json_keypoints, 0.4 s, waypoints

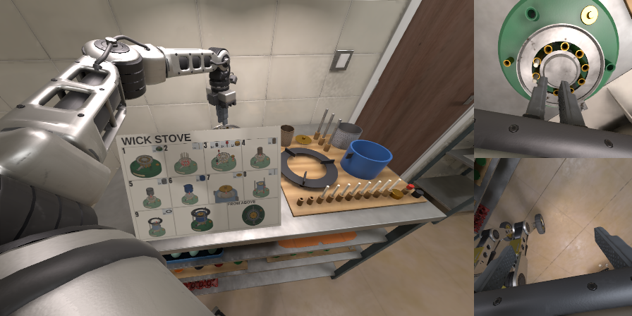R 250 -379 213, 0 0 -100, 0 -100 0, 110. L 559 405 178, 1 -1 -100, -22 -98 0, 17. Base. Head 33 41. Camera 111 46 479, 63 41 -66, 54 -84 0
{"right": {"points": [250.2, -379.3, 333.5, 250.2, -314.3, 213.5, 250.2, -444.3, 213.5]}, "left": {"points": [557.6, 405.6, 298.3, 555.0, 387.0, 178.4, 563.0, 423.0, 178.3]}, "base": [0.0, 0.0, 0.000], "head": [0.576, 0.717]}

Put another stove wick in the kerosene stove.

{"right": {"points": [250.4, -379.5, 333.4, 250.3, -314.4, 213.4, 250.3, -444.4, 213.3]}, "left": {"points": [572.1, 244.3, 283.6, 576.6, 221.9, 164.0, 585.8, 262.9, 164.0]}}
